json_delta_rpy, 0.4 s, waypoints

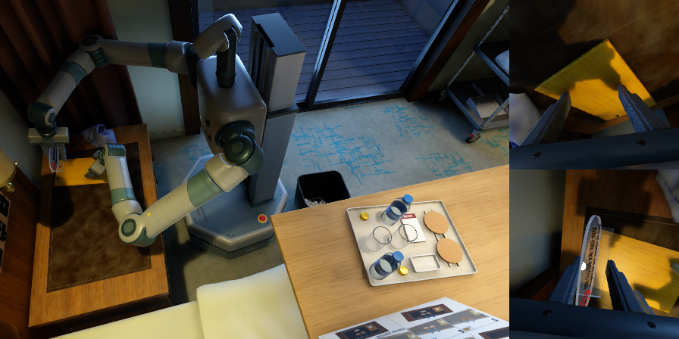R 713 -213 588, 18 -2 -98, -98 11 -18, 41. L 592 -163 525, 45 -42 -79, 69 73 0, 80. Base. Camera 345 797 1769, -28 -49 -83, -92 37 9

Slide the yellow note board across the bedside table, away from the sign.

{"right": {"position": {"x": 0.0, "y": 0.0, "z": 0.1}, "grip": 0.26}, "left": {"position": {"x": -0.2, "y": 0.6, "z": -3.1}}, "base": {"forward": -0.1, "left": -0.1, "turn_left": 0.0}}
